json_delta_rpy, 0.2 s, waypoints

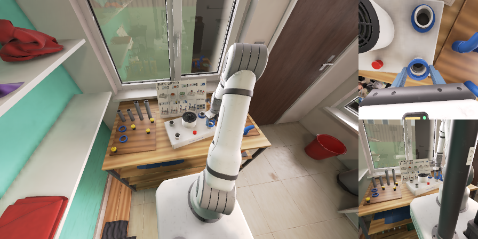R 499 -202 120, 0 0 -100, 34 -94 0, 57. Base. Head -12 49. Camera 0 134 790, 65 -13 -75, -20 -98 0

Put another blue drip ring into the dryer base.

{"arm": {"position": {"x": 0.1, "y": 0.0, "z": -4.2}, "grip": 0.42}, "base": {"forward": 0.2, "left": 0.0, "turn_left": 0.0}}
